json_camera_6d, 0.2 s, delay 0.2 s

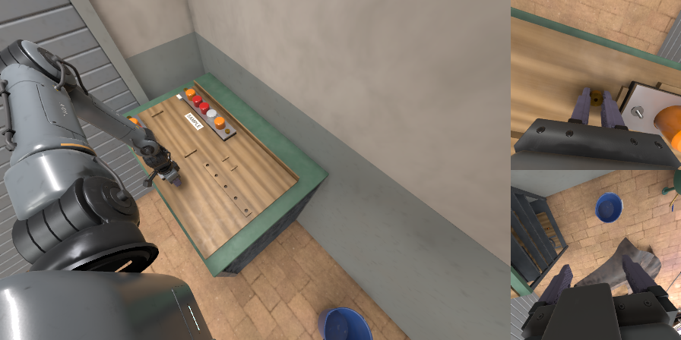R 358 473 383, 0 48 87, 57 72 -40, 94. L -365 52 888, 0 48 88, -72 -61 33, 23. Base. Head 55 61. Camera 831, 0 -48 -87
{"right": {"position": [0.358, 0.473, 0.383], "rotation": [0.824, -0.496, 0.274, 0.566, 0.721, -0.399], "gripper": 0.094}, "left": {"position": [-0.365, 0.052, 0.888], "rotation": [-0.694, 0.630, -0.349, -0.720, -0.608, 0.334], "gripper": 0.023}, "base": [0.000, 0.000, 0.000], "head": [0.968, 1.065]}

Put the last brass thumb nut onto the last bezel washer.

{"right": {"position": [0.358, 0.473, 0.383], "rotation": [0.824, -0.495, 0.274, 0.566, 0.721, -0.399], "gripper": 0.094}, "left": {"position": [-0.365, 0.052, 0.888], "rotation": [-0.694, 0.630, -0.349, -0.720, -0.608, 0.334], "gripper": 0.040}, "base": [0.000, 0.000, 0.000], "head": [0.968, 1.065]}
